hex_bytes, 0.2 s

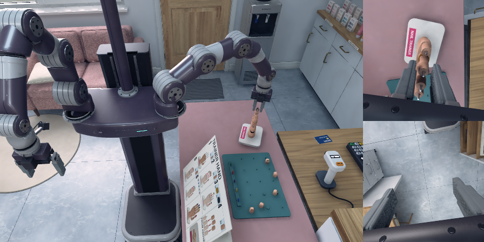R -471 695 473, 0 100 0, 100 0 4, 94. L 382 894 987, -1 100 0, 94 1 -33, 27. Base. Camera 1105, -2 70 71, 100 3 0

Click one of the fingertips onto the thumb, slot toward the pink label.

8008008008008008000007F28056D0800800800B7B800800800
